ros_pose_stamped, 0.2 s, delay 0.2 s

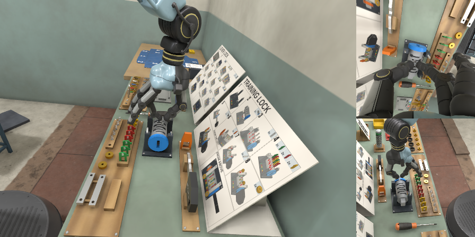R 742 -20 142, -7 0 -100, -100 0 7, 3, tips 0 -16 175, 30 99 174, 0 11 177, -30 98 175. Camera 637 -550 487, 24 80 -54, 97 -21 12
pose: {position: {x: 0.7423, y: -0.0201, z: 0.1420}, orientation: {x: 0.706, y: -0.708, z: -0.026, w: 0.024}}
gripper: {position: 0.0034}
thumb: {thumb_x: 0.0000, thumb_y: -0.0161, thumb_z: 0.1749}
index: {index_x: 0.0303, index_y: 0.0993, index_z: 0.1742}
middle: {middle_x: 0.0000, middle_y: 0.0106, middle_z: 0.1773}
ring: {ring_x: -0.0303, ring_y: 0.0983, ring_z: 0.1746}

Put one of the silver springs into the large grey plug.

pose: {position: {x: 0.7522, y: -0.0213, z: 0.1116}, orientation: {x: 0.749, y: -0.662, z: -0.019, w: 0.028}}
gripper: {position: 0.0002}
thumb: {thumb_x: 0.0000, thumb_y: -0.0099, thumb_z: 0.1725}
index: {index_x: 0.0303, index_y: 0.0943, index_z: 0.1762}
middle: {middle_x: 0.0000, middle_y: 0.0005, middle_z: 0.1730}
ring: {ring_x: -0.0303, ring_y: 0.0945, ring_z: 0.1761}
